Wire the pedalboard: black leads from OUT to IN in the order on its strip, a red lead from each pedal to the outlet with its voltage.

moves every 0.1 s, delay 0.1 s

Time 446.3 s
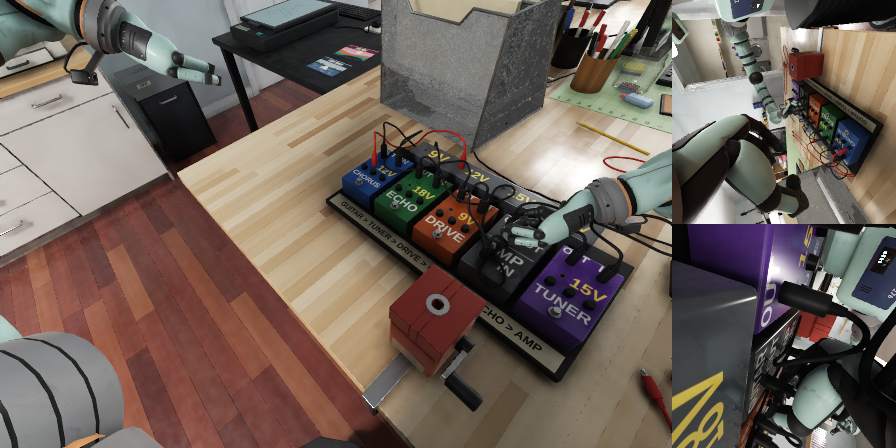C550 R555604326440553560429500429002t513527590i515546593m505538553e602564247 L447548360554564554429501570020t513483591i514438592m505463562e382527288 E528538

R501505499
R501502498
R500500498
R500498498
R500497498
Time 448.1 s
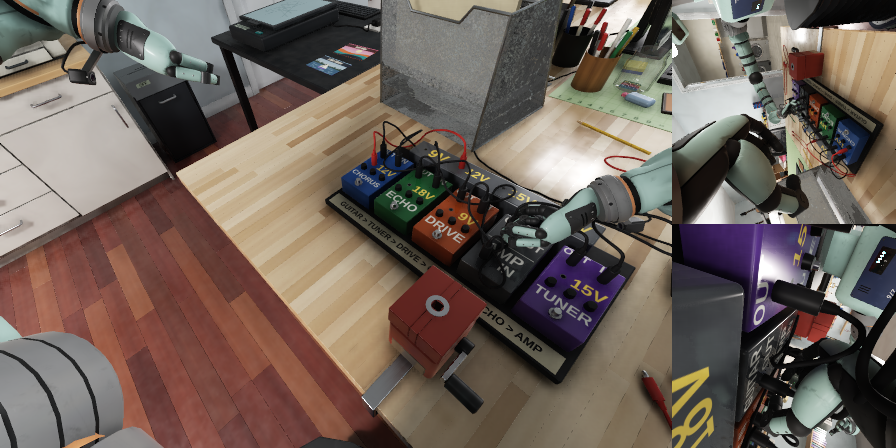C550 R555603325440553560429501429016t514518590i514556592m505537556e603563246 L446547359554564554429501570020t513483591i514438592m505463562e381527286 E528538

R501499498t500504500m500500505
R502497497i500499500m500499504
R504494495
R506487493
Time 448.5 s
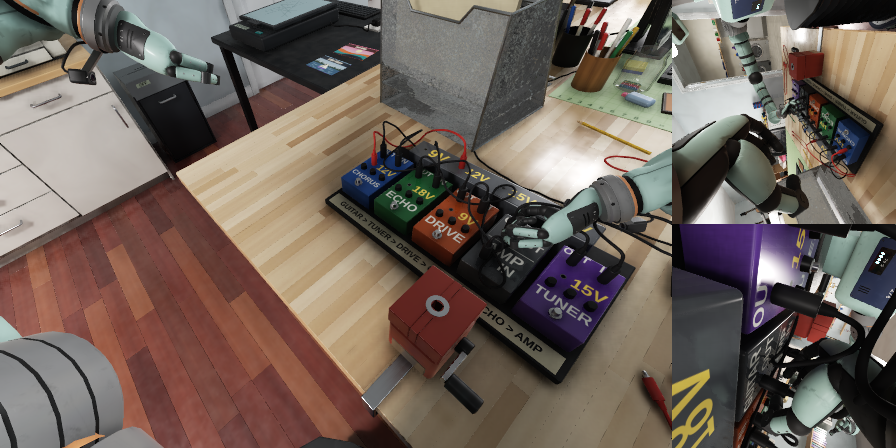C550 R555602325440553560429501429014t514521591i514558592m505537562e603563245 L446548359554564554429501570020t513483591i514438592m505463562e381527286 E528538

R507481491
R506473492
R504467493
R505465493
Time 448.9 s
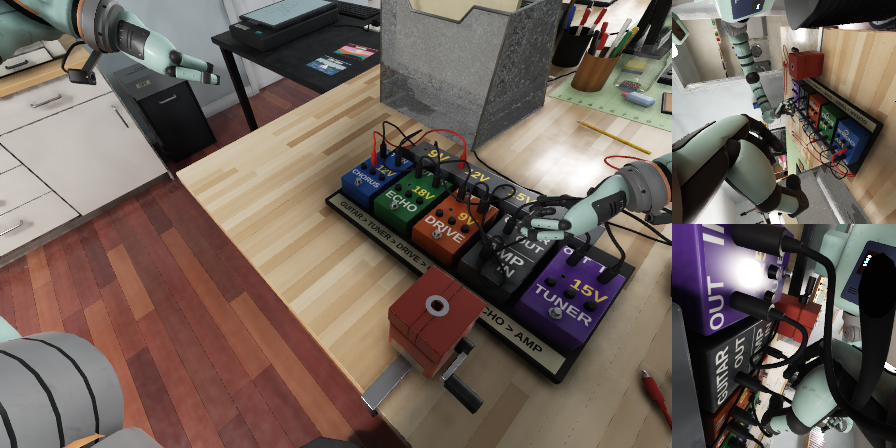C550 R558593322440553561429501430013t514521591i514558592m505536562e606559242 L446547359554564554429501570020t513483591i514438592m505463562e381527286 E528538

R508464491
R512468487
R515473484
R513480485
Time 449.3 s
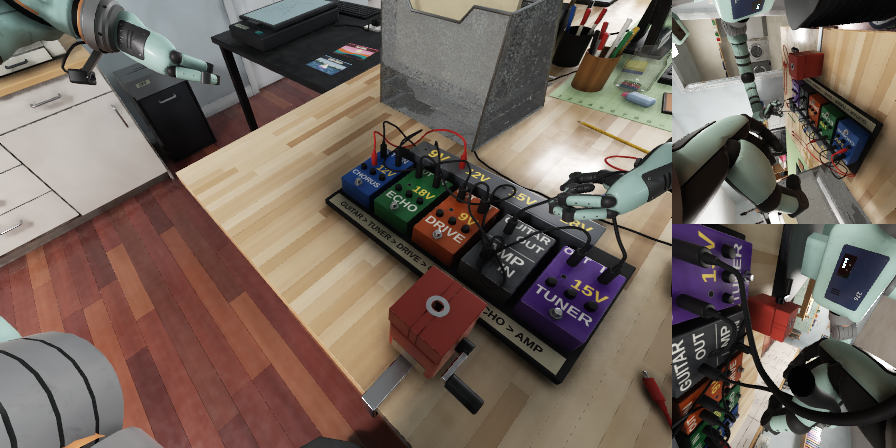C550 R562579318440553561429501430013t515521591i514558592m505536562e610552238 L446548359554564554429501570020t513483591i514438592m505463562e381527286 E528538

R509487489
R505493493
R503496496t499500499
hold
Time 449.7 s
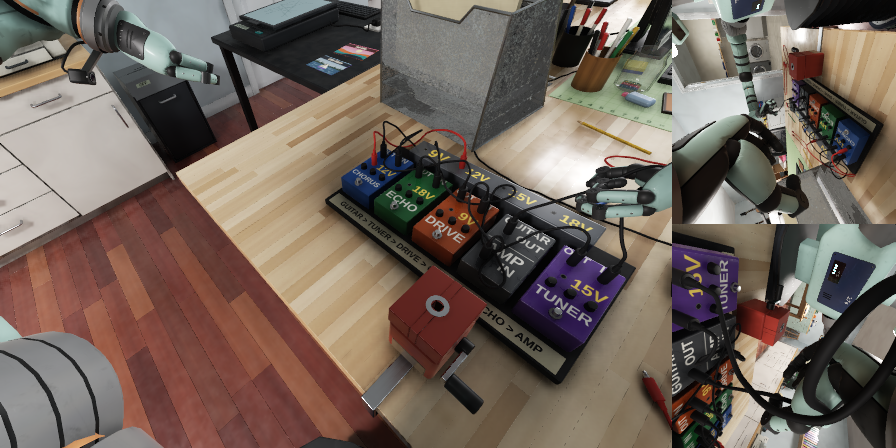C550 R565575315440553560429500429013t515522591i514558592m505536562e613549233 L446548359554564554429501570020t513483591i514438592m505463562e381527286 E528538

hold
R504499496499500499500t499496500i500503500
R509499494498500498500t498492500i499506500
R515500491497500497500t498492500
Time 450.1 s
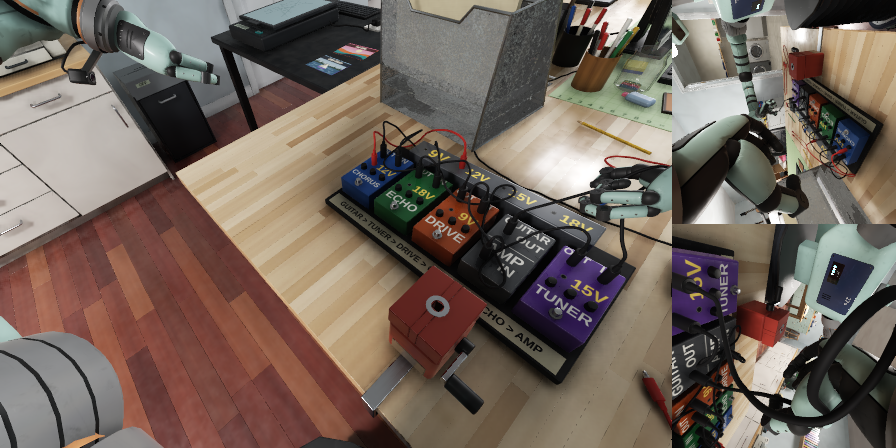C550 R567575314440554559429500429017t514518591i514560592m505536562e613549233 L446548359554564554429501570020t513483591i514438592m505463562e381527286 E528538

R520501489496501495500t498494500
R524501487495501494500t499496499
R526500485495500494500
R525501484495500494500
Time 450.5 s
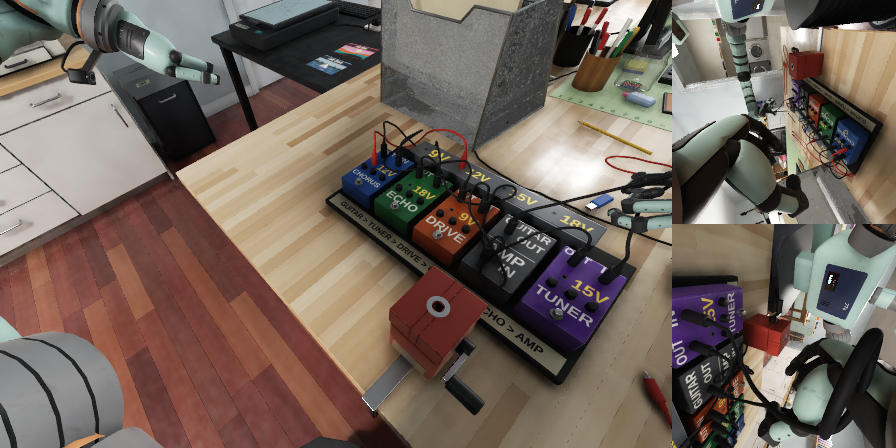C550 R576577309445562555429500429024t513513590i513564592m505536562e615546230 L446547359554564554429501570020t513483591i514438592m505463562e381527286 E528538

R525502486495500494500t499499500
R524502487495500494500t500500499
R523503487494500494500t500501500
R523502487494500494500
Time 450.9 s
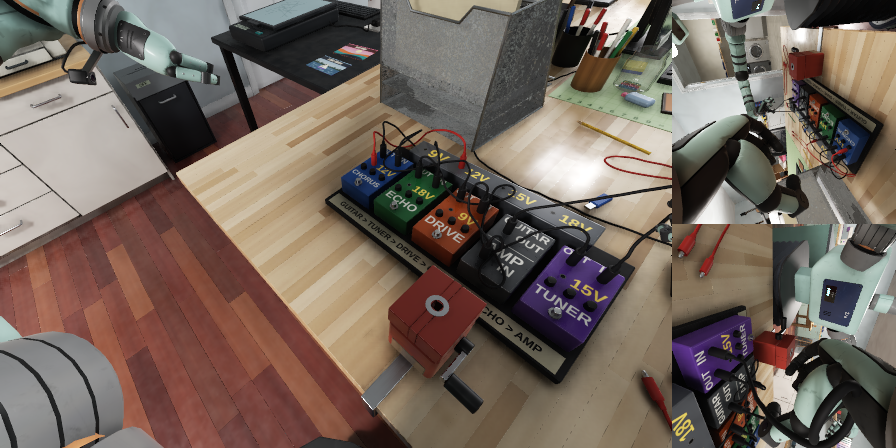C550 R585579304450570551429500429024t513513590i513564592m505536562e616544228 L446548359554564554429501570020t513483591i514438592m505463562e381527286 E528538

R523502487495500494500t501501500
R523503486495500495500
R523503487495500495500t501501499
R522503487495500494500
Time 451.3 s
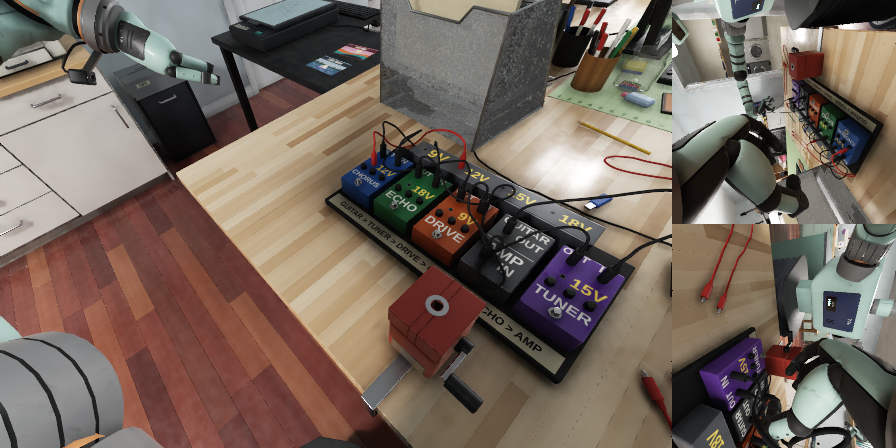C550 R596581299456578544429500429022t514515590i513564592m505536562e616541227 L446548360554564554429501570020t513483591i514438592m505463562e381527287 E528538

R522502487494500494500
R522502487494500494500
R520502489495500495500t500500501
R514502491497500496500
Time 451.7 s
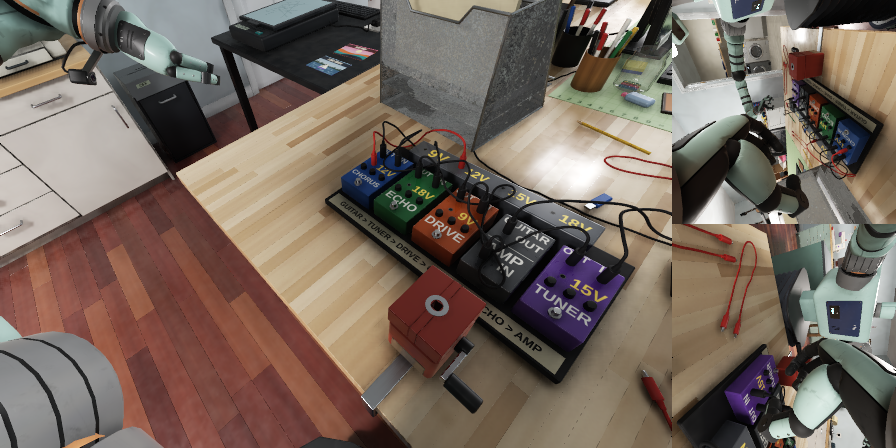C550 R607583293463585537429500429022t515516589i513564592m505536562e616538227 L446548360554564554429501570020t513483591i514438592m505463562e381527287 E528538

R508500494498500497500
R504499496t499500501
hold
hold
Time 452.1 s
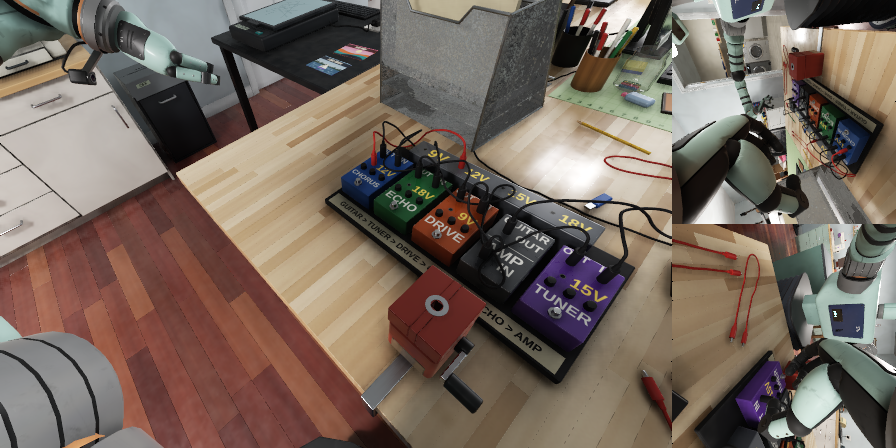C550 R609583292465587535429500429021t514516591i513564592m505536562e616538227 L446548360554564554429501570020t513483591i514438592m505463562e381527287 E528538

hold
hold
hold
hold
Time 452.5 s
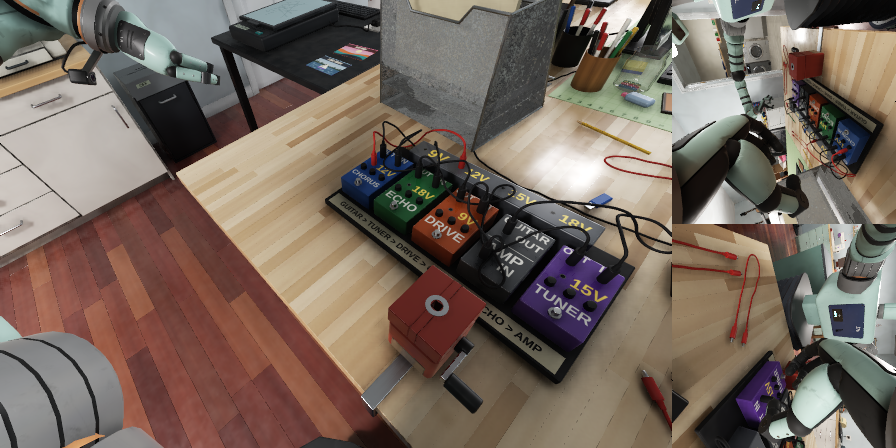C550 R609583292465587535429500429022t514516591i513564592m505536562e616538227 L446548360554564554429501570020t513483591i514438592m505463562e381527287 E528538

hold
hold
hold
hold
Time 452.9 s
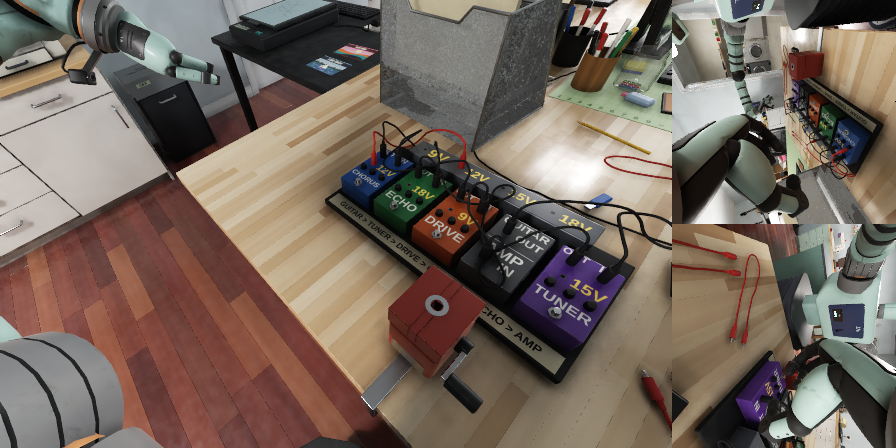C550 R609583292465587535429500429022t514516591i513564592m505536562e616538227 L446548360554564554429501570020t513483591i514438592m505463562e381527287 E528538

hold
R498494499
R496489499
R493481499
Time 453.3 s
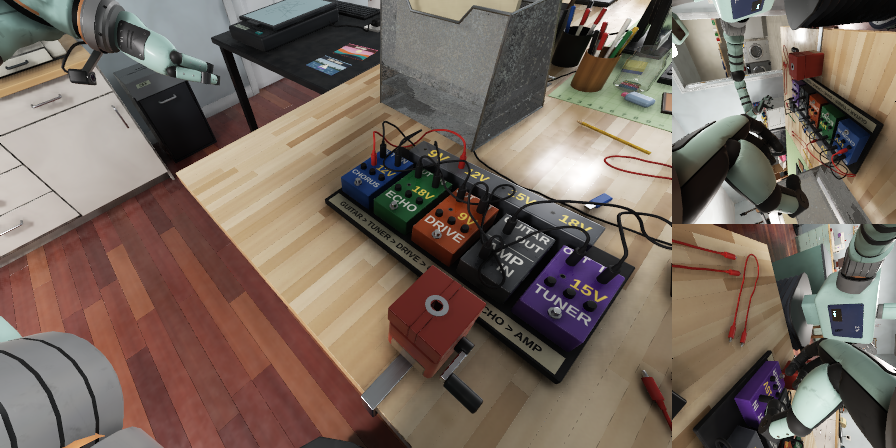C550 R609582292465587535429501429021t514516591i513564592m505536562e615537227 L446548359554564554429501570020t513483591i514438592m505463562e381527287 E528538

R489474499501501502500t500503500i500497500
R486471501503503504500t500503499i500497499e500491496
R483472503505505507500t501512497i502488496m500500498e501493493
R482477505508508511500t500503500i500497500m500500501
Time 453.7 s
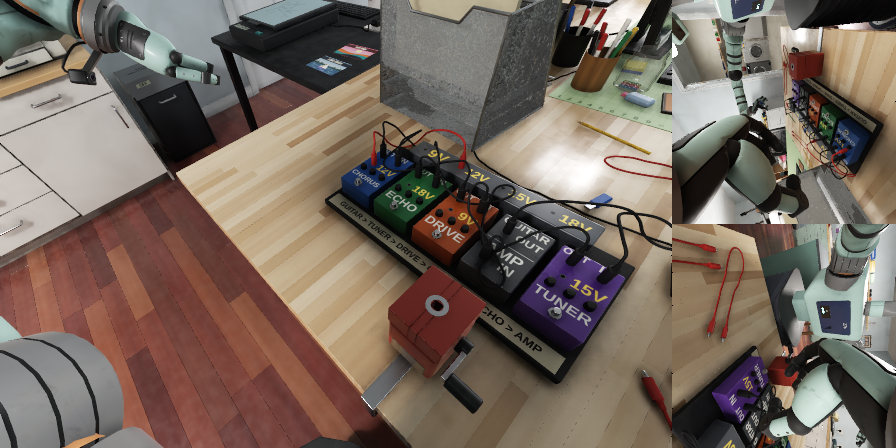C550 R603570293463584540426499433015t514520590i514559591m505536562e616533223 L446548360554564554429501570020t513483591i514438592m505463562e381527287 E528538

R481483508511511515500t501508498i502491497m500500499
R481488509511514517500t500496501i500503502m500500501
R480491510511515517500t500497501i499503501
R478492512510516517500
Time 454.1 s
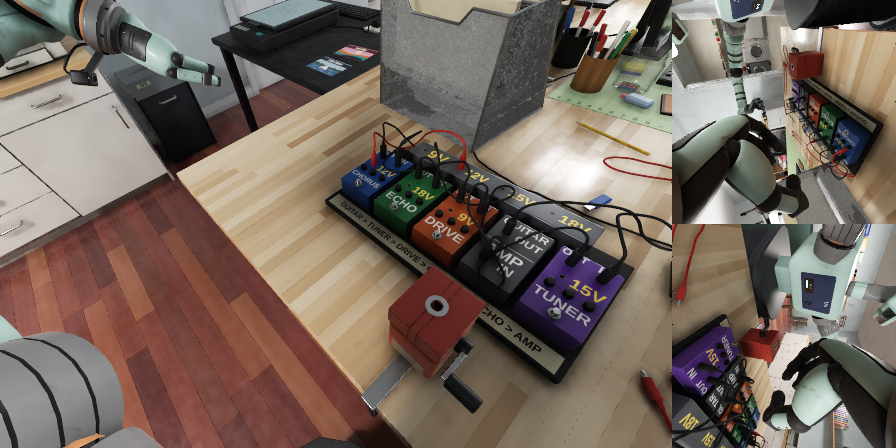C550 R595564298456569558417492445010t514523590i515555591m505536562e619536217 L446548360554564554429501570020t513483591i514438592m505463562e381527287 E528538

R475492513509517517500
R473493514508519516500
R471495516506520515500
R468497518504521513500
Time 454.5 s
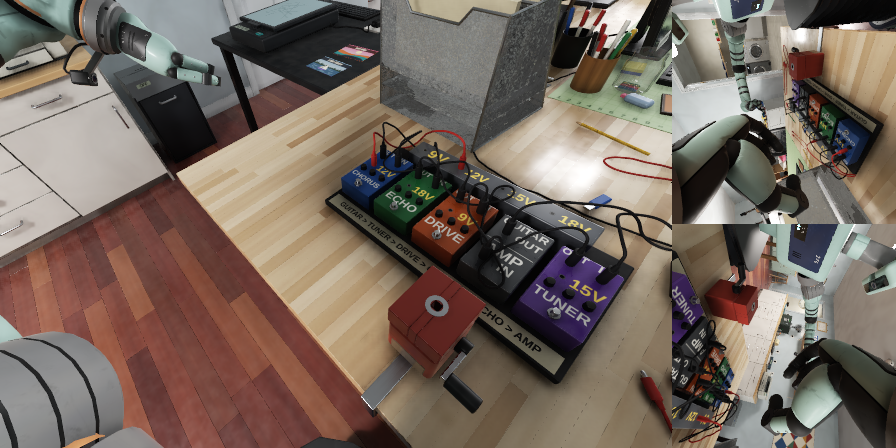C550 R584561305460550577408477467014t514521591i514558591m505536562e622542209 L446548360554564554429501570020t513483591i514438592m505463562e381527287 E528538

R466499519502523510500e501505498
R465501520499524506500
R463503520497523503500
R462505520497523499500
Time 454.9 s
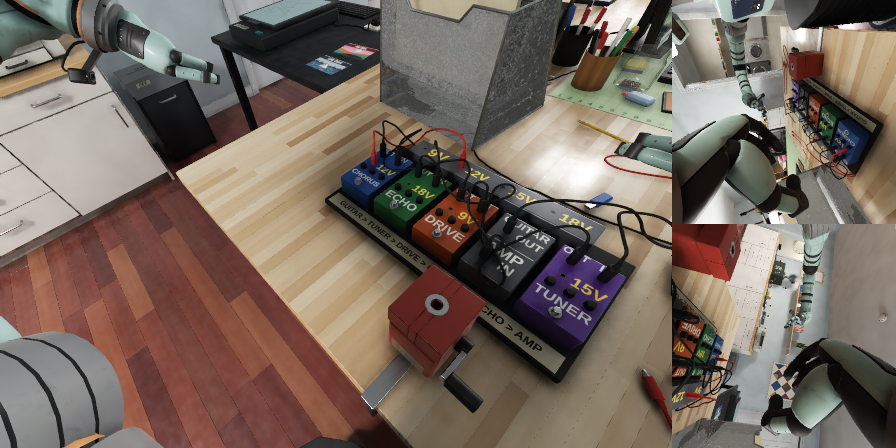C550 R569561315482546587406466499014t514521591i514558591m505536562e622543208 L446547359554564554429501570020t513483591i514438592m505463562e381527287 E528538

R463507520496522495500
R465508518495521491500
R469510517494521487500
R474513517494519485500e446447549
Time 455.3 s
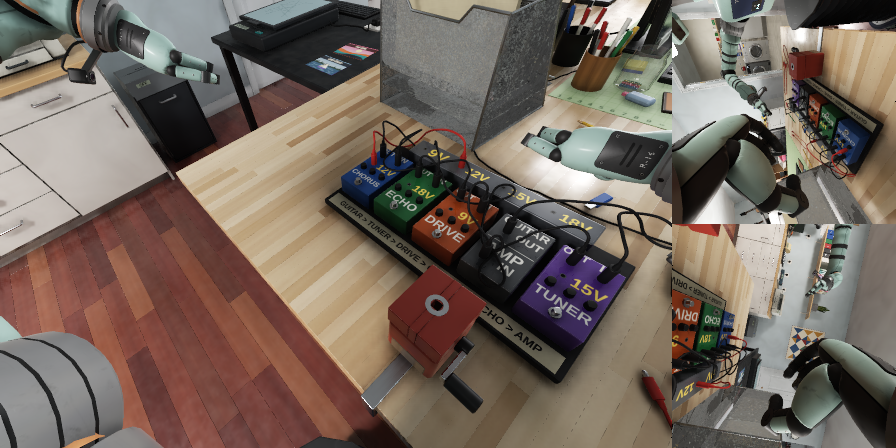C550 R554565324514552584409474531014t514521591i514558591m505536562e613523223 L446547359554564554429501570020t513483591i514438592m505463562e381527287 E528538

R478516516494517484500e445464546
R485519514495513486500e453480538
R492521512497509489500e464495531
R498521511499505494500e479506523
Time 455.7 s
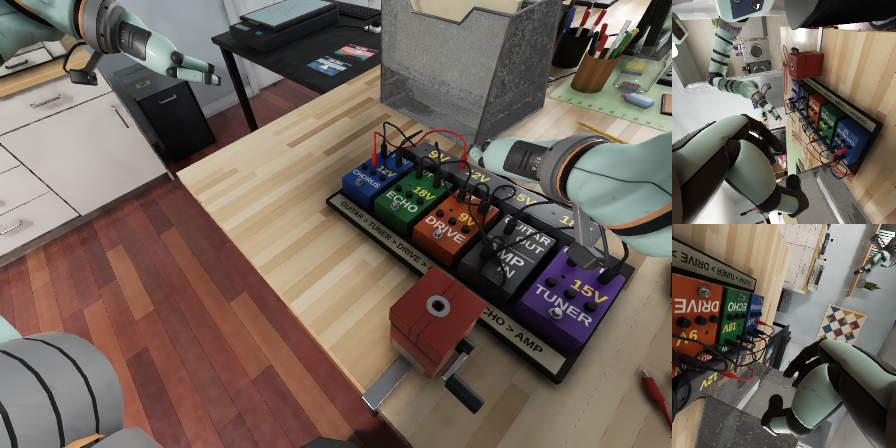C550 R547574332544552573415497553014t514521591i514558591m505536562e589507245 L447548360554564554429501570020t513483591i514438592m505463562e382527287 E528538

R503519508499502497500e492513516
R504514505e498512510
R502508502
R501503500
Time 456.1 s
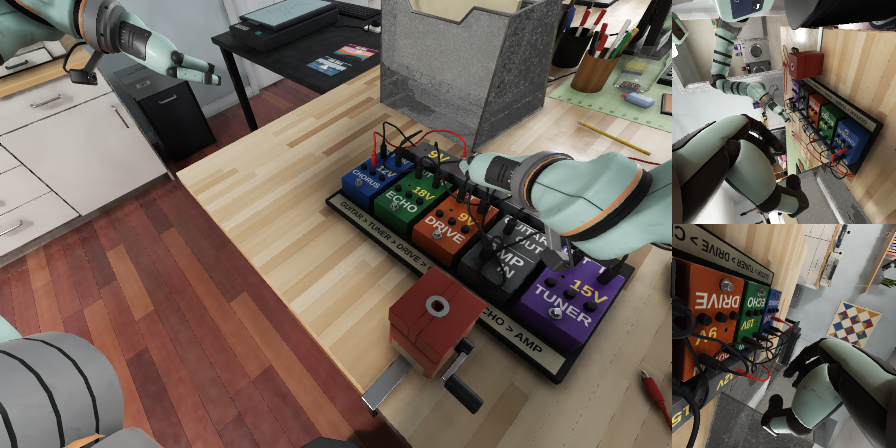C550 R548581335547552571416500555014t514521591i514558591m505536562e587510249 L447548359554564554429501570020t513483591i514438592m505463562e381527287 E528538

hold
hold
hold
R500502498
R500507498
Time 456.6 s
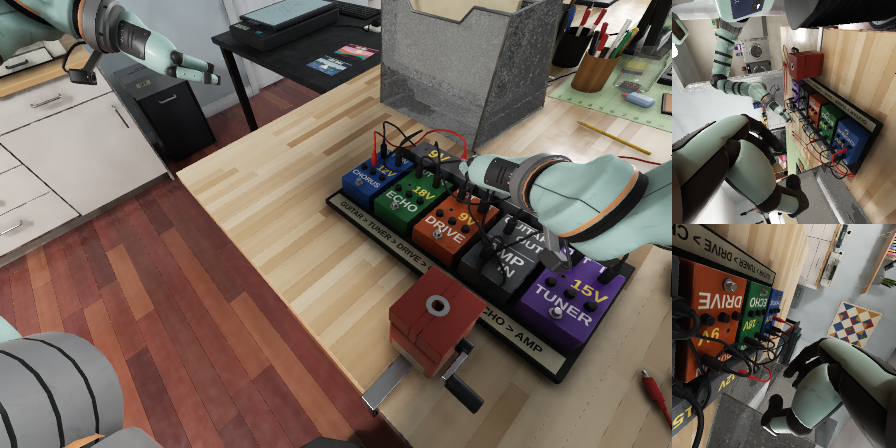C550 R548582335547552572416500555014t514521591i514558591m505536562e587511249 L446548360554564554429501570020t513483591i514438592m505463562e382527287 E528538

R500514499
R500520499
R500524498
R500524498e502522509
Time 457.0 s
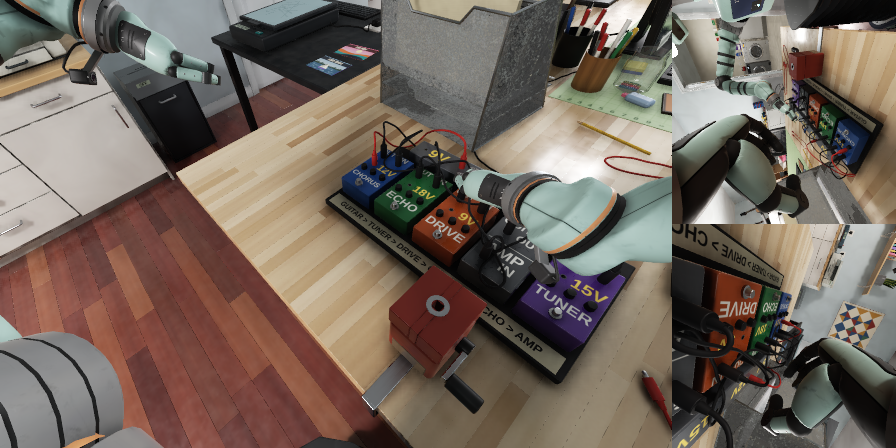C550 R548590335547552572416500555014t514521591i514558591m505536562e589517252 L446548360554564554429501570020t513483591i514438592m505463562e382527287 E528538

R501522499e501520508
R502519501e499519508
R504513503e498513506
R505508505e499510504
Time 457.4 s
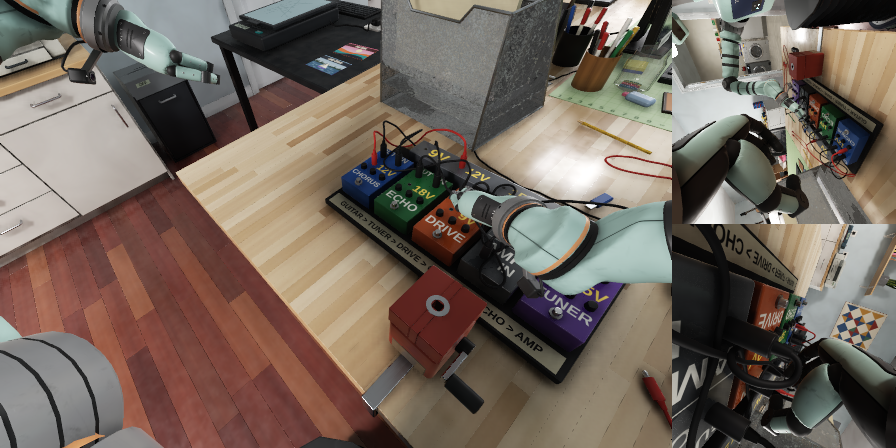C550 R548599335547552572416500555014t514521591i514558591m505536562e589525255 L446547359554564554429501570020t513483591i514438592m505463562e381527286 E528538

R505505506
R505503506
R504502504
R503500503
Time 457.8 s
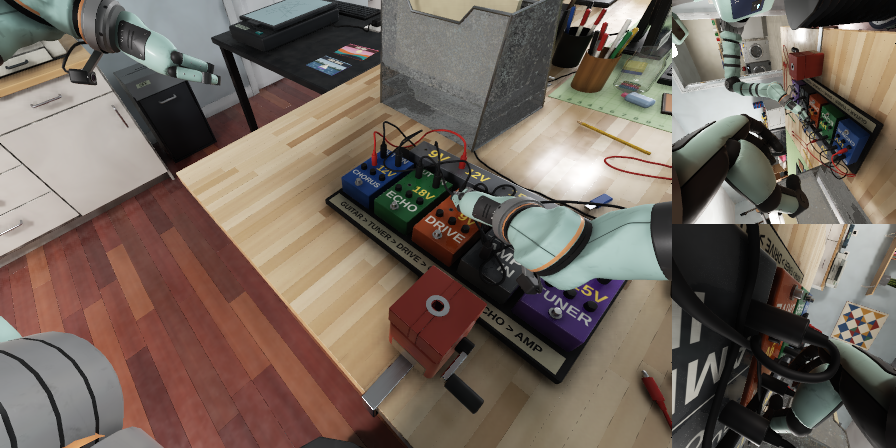C550 R551602339547552572416500555014t514521591i514558591m505536562e589529256 L446548359554564554429501570020t513483591i514438592m505463562e381527287 E528538

R502499501
hold
Rm500500501
Ri500500501m500500502
Rt500503500i500498501
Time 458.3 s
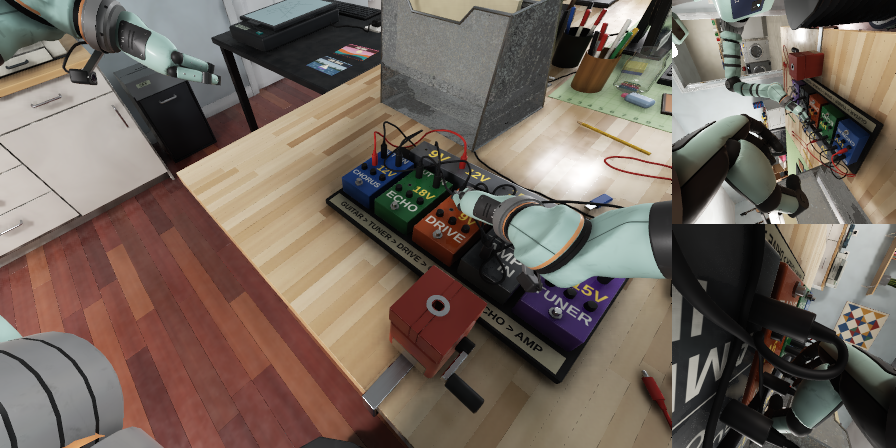C550 R551602339547552572416500555014t514521591i514558591m505536561e590529256 L447548360554564554429501570020t513483591i514438592m505463562e382527287 E528538

Rt501505500i501495501m500500501
Ri501495500
Ri501494500
Rt500498500i501495500
Rt499497500i500495500
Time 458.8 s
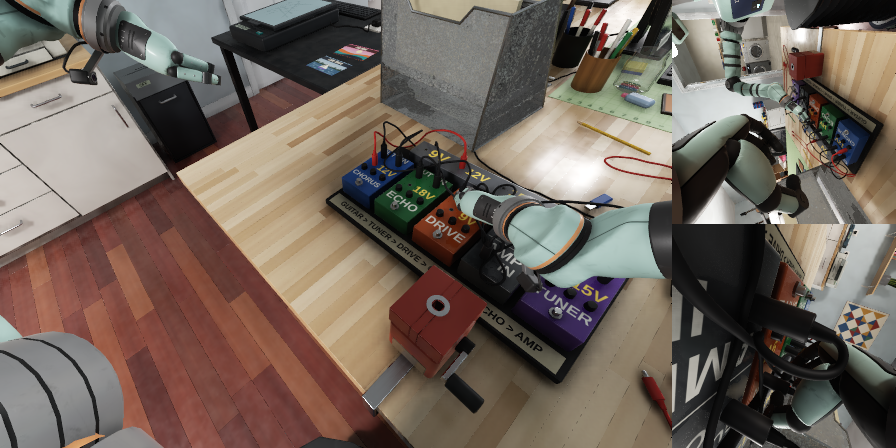C550 R551602339547552572416500555007t515525591i515551592m505536561e590529256 L447548360554564554429501570020t513483591i514438592m505463562e382527287 E528538

Ri500495500
Ri501495500
Rt501507497i501494496m500500501
Rt502518492i503486490m500500498
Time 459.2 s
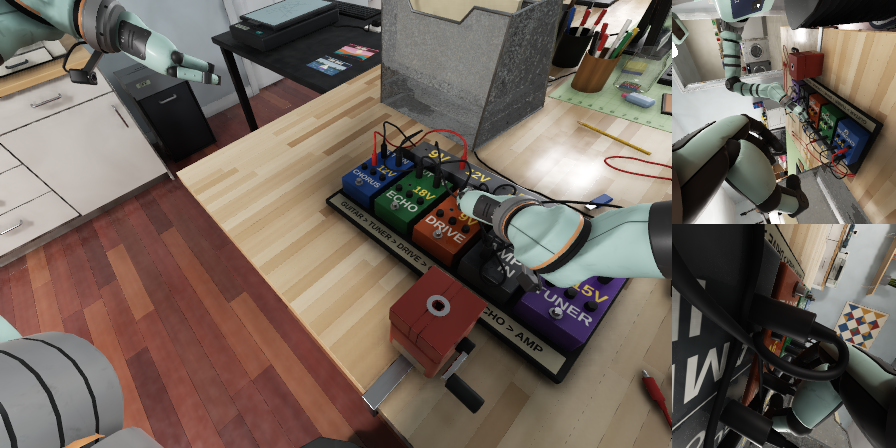C550 R551602339547552572416500555006t514523590i516547592m505536561e590529256 L447548360554564554429501570020t513483591i514438592m505463562e382527287 E528538

Rt504525486i505479483
Rt504526484i506478481m500500497
hold
Rt504526483i506478481m500500498
Ri506477481m500500498
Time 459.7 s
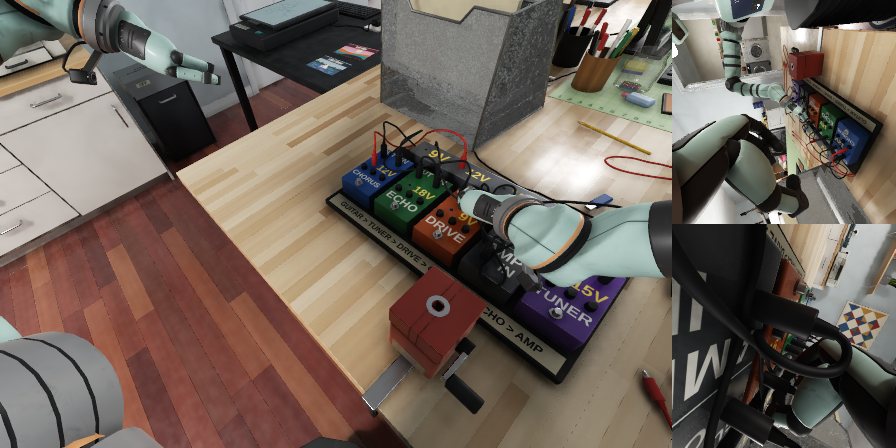C550 R551602339547552572416500555002t514527590i516545591m505538558e589529256 L447548359554564554429501570020t513483591i514438592m505463562e382527286 E528538

Rt504526482m500500498
hold
Rt504525483m500500498
R500500499t503522486i505479484m500500498
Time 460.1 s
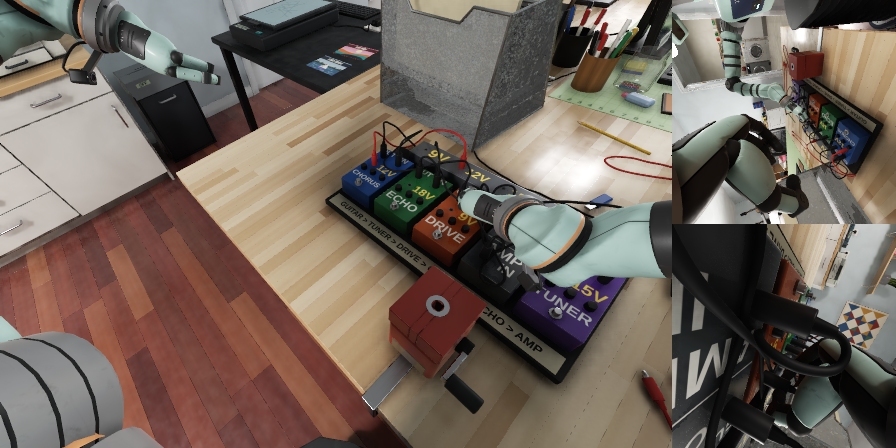C550 R551602339547552572416500555001t514528590i516546591m506538556e589529256 L446548359554564554429501570020t513483591i514438592m505463562e381527287 E528538

R501503498t503518490i504482488m500500498
R501505497t502516492i503484490m500500498
R502506496t503518490i504481488m500500498
R503508497t504521488i505479485
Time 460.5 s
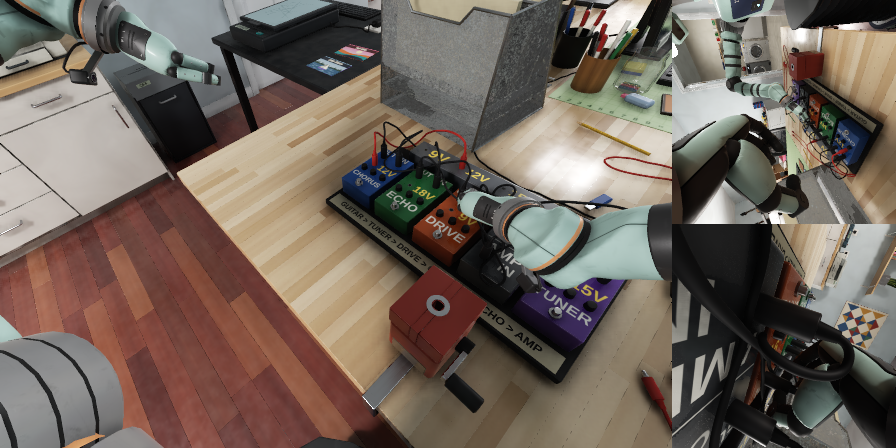C550 R551603340547551572416500555002t513527590i516546592m506538553e590530257 L447548360554564554429501570020t513483591i514438592m505463562e382527287 E528538

R503509498t505523485i506477481
R502508500t506525484i507475479
R502508502t506525483i507474477
R501507502t506524485
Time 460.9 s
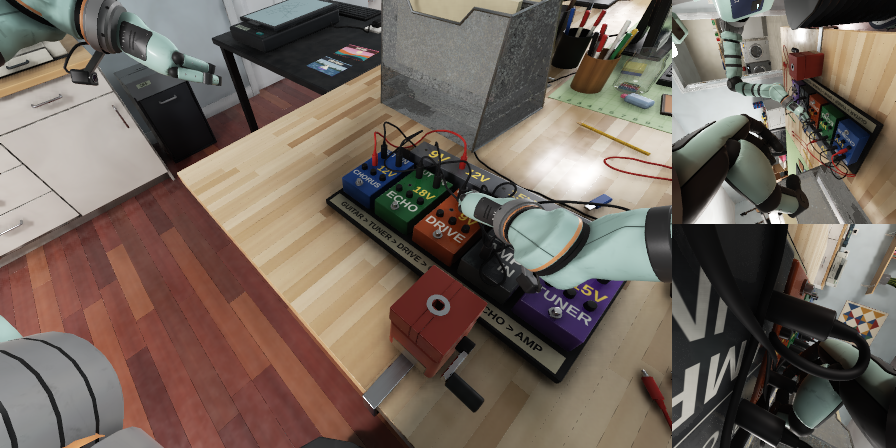C550 R552604341547551572416500555000t512530589i516544592m506538550e590532257 L447548360554564554429501570020t513483591i514438592m505463562e382527287 E528538

Rt507525483
R502507497t508526481i506478478
R502506493
Rt509524481i506479478
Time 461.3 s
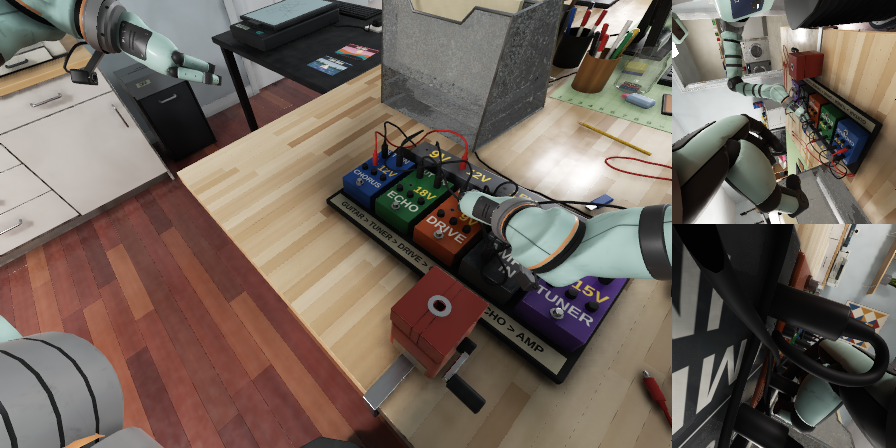C550 R552605341548551572417500555000t510535589i517539591m506538548e590532257 L447548360554564554429501570020t513483591i514438592m505463562e382527287 E528538

R502506493499500501500
Rt510524480i506479477
hold
R502506494
R501503496
R500499498i506479477m500500503
R500499498t508515489i504486486m499500506
